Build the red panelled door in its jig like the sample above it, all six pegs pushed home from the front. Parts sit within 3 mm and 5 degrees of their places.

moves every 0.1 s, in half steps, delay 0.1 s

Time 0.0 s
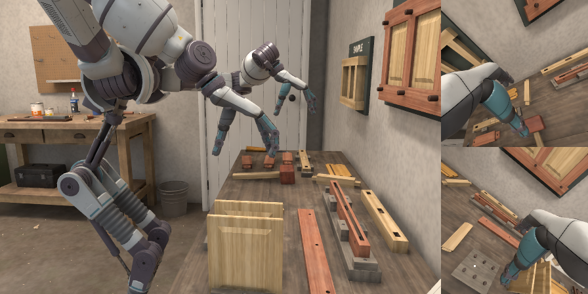C513 R514547457500600501600500494119t521486652i530630654m506630655e397425441 L574538577500600500400500506119t522514652i530370654m506370654e525512688

hold
B500499500
B498495498
B496489496
B494482494
B493477493
B492473492
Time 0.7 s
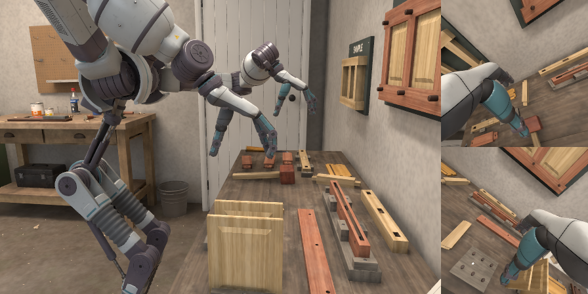C513 R512547453500600500600500493119t521486652i530630654m506630655e394425437 L572538572499600500400500507119t522514652i530370654m506370654e525512683

B490469490
B489466489
B488463488
B488462488
B488461488
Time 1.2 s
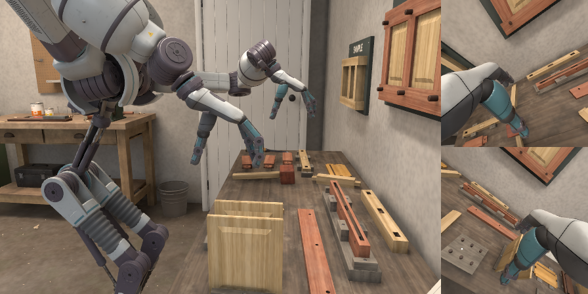C513 R501547433500600500599500490119t521486652i530630654m506630655e383425422 L565538550500600500401500510119t522514652i530370654m506370654e522512663

B488462488
B488463488
B489465489
B490468490
B491472491
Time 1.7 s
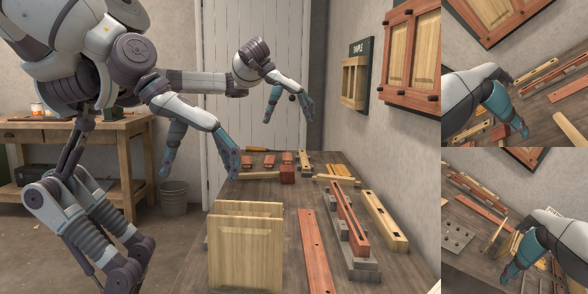C513 R486547410501600501599500486119t521486652i530630654m506630655e368425404 L556538523500600500401500514119t522514652i530370654m506370654e517512638

B492476492
B494481494
B496487496
B498493498
hold
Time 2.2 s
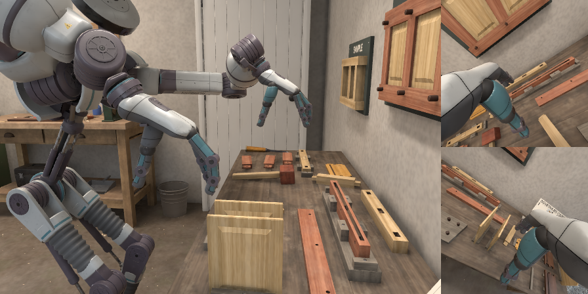C513 R477547396501600501599499483119t521486652i530630654m506630655e359425393 L549537507500600501401500517119t522514652i530370654m506370654e514512623

hold
hold
hold
hold
hold
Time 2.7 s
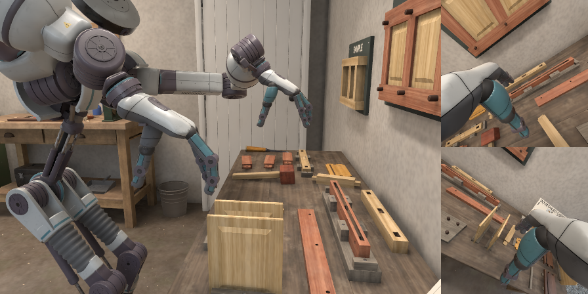C513 R477547396500600500599500483119t521486652i530630654m506630655e359425393 L550538508500600500401500517119t522514652i530370654m506370654e514512624

hold
Li502500500m501500500
Li503500500m502500500
Li503500500m503500500
hold
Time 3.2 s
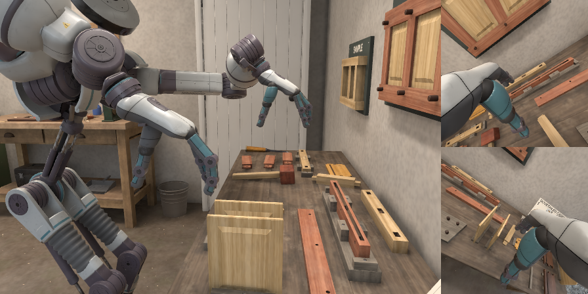C513 R477547396500600500599500483119t521486652i530630654m506630655e359425393 L549538508500600500401500517119t522514652i532371654m507370654e514512624

hold
hold
hold
L498506516t500499500i501504501m500501500
L494514537t500496501i501508501m500505500
L491524567500498500500t500492501i500510501m500508500
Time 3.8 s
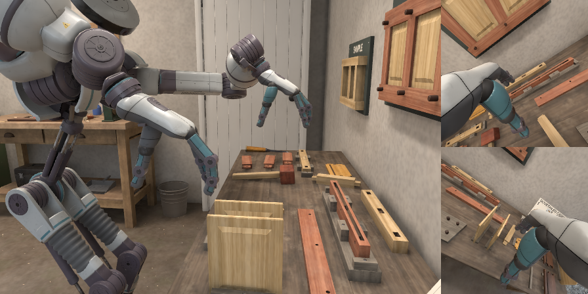C513 R477547396500600501599500483119t521486652i530630654m506630655e359425393 L549538508500600500401500517119t522513652i533371654m509370654e514512624

L489532592t500490501i500510500m500511500e460516589
L486538606500498500500t500489501i500510500m500511500e448516603
L486540610500498500500t499489500i500510500m500511500e441516606
L485540608t499489500i500511500m500511500e435516602
L485540608501498502500t500489500i500511500m500511500e428512602
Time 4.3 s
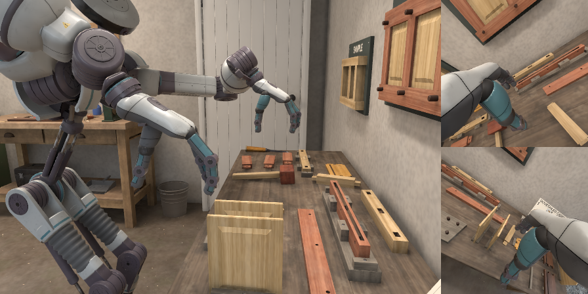C513 R477547396501600501599499483119t521486652i530630654m506630655e359425393 L546547534500600500401500515089t521498653i534390655m509386654e500518652

L485538608501496502500t500489500i500504500m500511500e424504597
L486542610t500497500i500503500m500505500e417502596
L486540610500498500500t500498500i500502500m500504500e409498593
L486542610500498500500t500501500i500501500m500501500e405496588
L483542609t500494500i500503500m500503500e401490583
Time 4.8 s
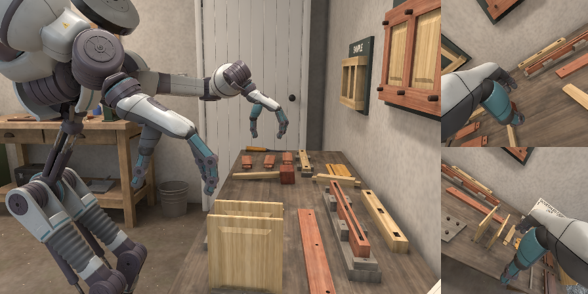C513 R477547396501600501599499483119t521486652i530630654m506630655e359425393 L543556559500600500401500513070t521488653i534398655m509397654e483518672

L485542608501496502500t500500499i500501500m500501500e399486580
L485538608t500500499e398476572
L485540608t500500499
L485540608500498500500t500499501
L485540608t500499501
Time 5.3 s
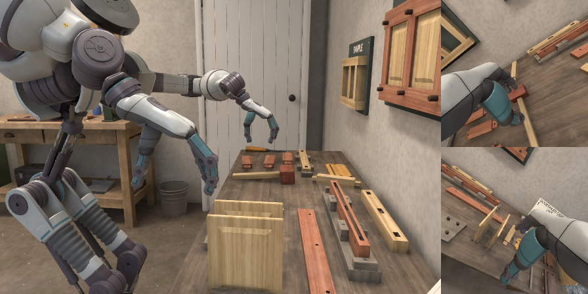C513 R477547396501600501599499483119t521486652i530630654m506630655e359425393 L539567587500600500401500511067t521487653i534399655m509399654e458514691

L486540610500496500500
L486542610
L485542608
L485540608500498500500
L485540608
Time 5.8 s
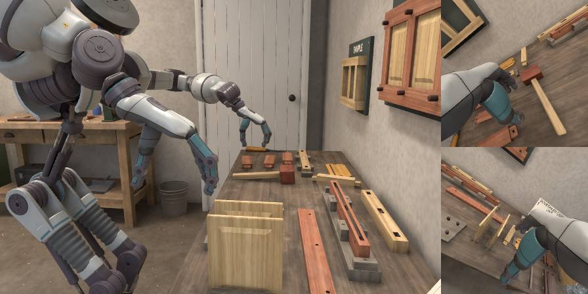C513 R477547396501600501599500483119t521486652i530630654m506630655e359425393 L536577615500600500400500509066t521486654i534399655m509399654e433505702

L485540608500496500500
L485540608
L485540608e442472507
L486540610500498500500e448478505
L485540608500496500500
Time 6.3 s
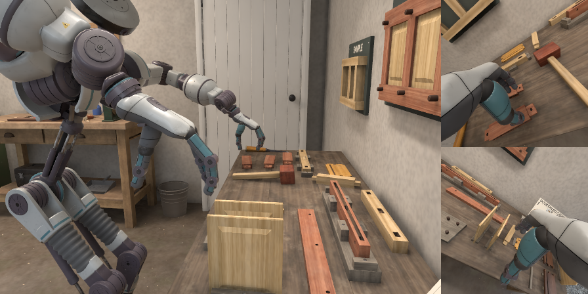C513 R477547396501600501599500483119t521486652i530630654m506630655e359425393 L532588645500600500400500508066t521486654i534399655m509399654e413495705

L486540606
L485538598500498500500
L489530576500498500500
L492520553
L498510525
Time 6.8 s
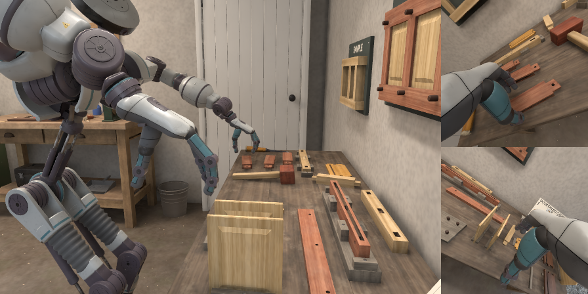C513 R477547396501600501599500483119t521486652i530630654m506630655e359425393 L529597668500600500400500505066t521486654i534399655m509399654e408491706

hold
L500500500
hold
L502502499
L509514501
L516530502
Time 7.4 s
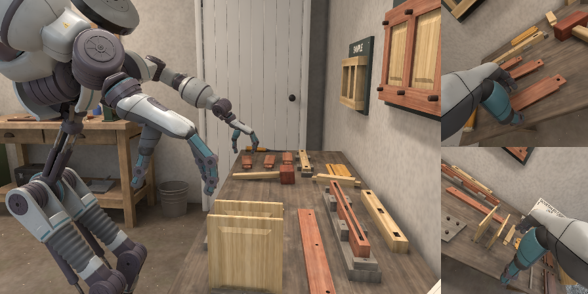C513 R477547396501600500599500483119t521486652i530630654m506630655e359425393 L529598671500600500400500505066t521486654i534399655m509399654e408491706

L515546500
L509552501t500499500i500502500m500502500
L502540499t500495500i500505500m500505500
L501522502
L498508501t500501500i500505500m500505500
